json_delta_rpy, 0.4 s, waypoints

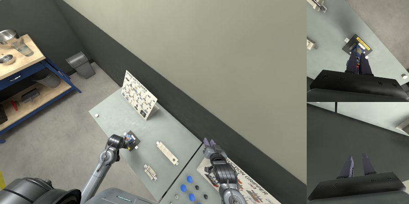R 363 -300 314, 71 0 -71, 0 100 -1, 30. L 213 233 170, 0 0 -100, -5 100 0, 13. Base. Head 15 64. Camera 220 16 992, 42 11 -90, 26 -97 0

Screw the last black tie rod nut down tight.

{"right": {"position": {"x": 0.2, "y": 0.0, "z": 0.1}}, "left": {"position": {"x": 6.6, "y": -9.9, "z": -0.3}, "rotation": {"roll": 0.0, "pitch": 0.0, "yaw": 54.6}}, "base": {"forward": -0.1, "left": -0.1, "turn_left": 0.0}, "head": {"pan": 0.1, "tilt": 0.0}}
